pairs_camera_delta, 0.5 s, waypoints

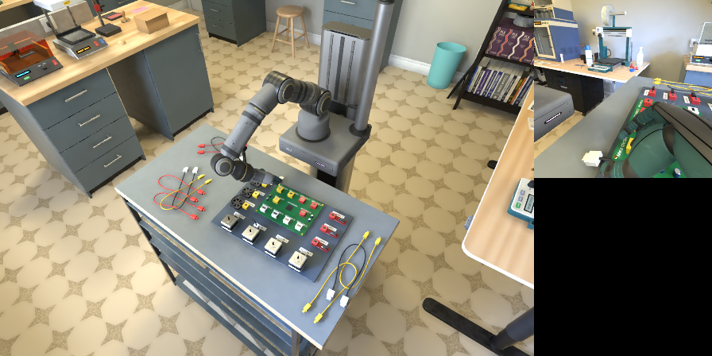R 27 0 1156, 42 7 91, 83 39 -41, 21, tips 12 16 105, 13 62 106, 5 37 62. Base. Camera 1758, -5 -68 -73

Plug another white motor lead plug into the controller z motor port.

position x=+21 y=+1 z=+40 rotation rx=-3.4 ry=-4.0 rz=-1.7 grip=-1 thumb thumb_x=+0 thumb_y=+0 thumb_z=+0 middle middle_x=+0 middle_y=+0 middle_z=+0 | base forward=+0 left=+0 turn_left=+0.0
